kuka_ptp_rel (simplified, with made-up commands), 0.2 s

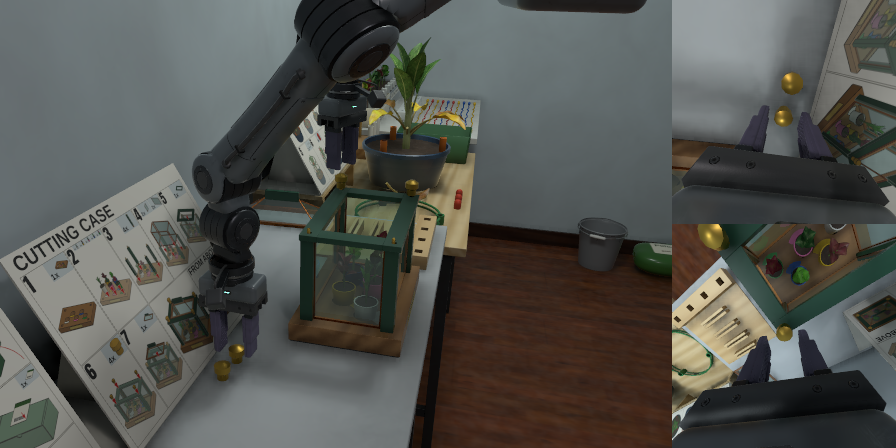R joints 92 12 -124 110 -57 -9 -146, 354 -54 249, 0 0 -100, 50 87 0, 40. L joints 60 23 -118 52 -43 0 26, 484 270 27, 0 0 -100, 98 -17 0, 42. Torso joints 659. Base. Camera 244 1056 571, 10 -92 -38, -99 -12 3

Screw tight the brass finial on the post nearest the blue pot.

R: PTP_REL {A1 -0.01, A2 -0.04, A3 0.02, A4 -0.06, A5 0.01, A6 0.02, A7 -0.01}
L: PTP_REL {A1 -1.39, A2 -1.53, A3 -0.20, A4 -3.37, A5 0.81, A6 1.14, A7 -0.84}
